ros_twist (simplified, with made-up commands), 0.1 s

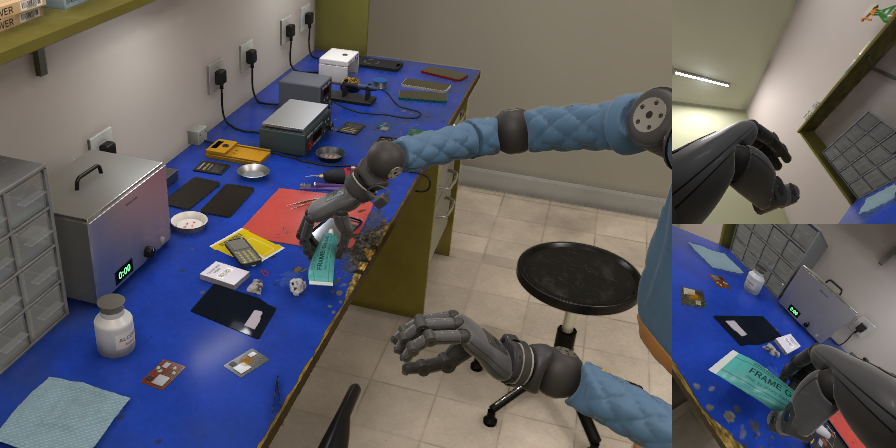R 558 -558 826, 1 1 -100, 88 -47 1, 34, tips 17 20 123, 26 73 124, 6 69 124, -14 66 120. L 638 -99 934, 90 -28 -33, -32 9 -94, 30, tips 17 -24 124, 26 -70 125, 6 -70 125, -15 -70 121. Camera 1112 643 1616, -38 -79 -48, -91 42 3

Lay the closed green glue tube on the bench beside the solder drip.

right_twist: {linear: {x: -0.003, y: -0.005, z: -0.122}, angular: {x: 0.00, y: 0.00, z: 0.00}}
right_gripper: {position: 0.020}
right_thumb: {thumb_x: 0.000, thumb_y: 0.000, thumb_z: 0.000}
right_index: {index_x: 0.000, index_y: 0.000, index_z: 0.000}
right_middle: {middle_x: 0.000, middle_y: 0.000, middle_z: 0.000}
right_ring: {ring_x: 0.000, ring_y: 0.000, ring_z: 0.000}
left_twist: {linear: {x: 0.000, y: -0.001, z: 0.000}, angular: {x: 0.00, y: 0.00, z: 0.00}}
left_gripper: {position: 0.030}
left_thumb: {thumb_x: 0.000, thumb_y: 0.000, thumb_z: 0.000}
left_index: {index_x: 0.000, index_y: 0.000, index_z: 0.000}
left_middle: {middle_x: 0.000, middle_y: 0.000, middle_z: 0.000}
left_ring: {ring_x: 0.000, ring_y: 0.000, ring_z: 0.000}
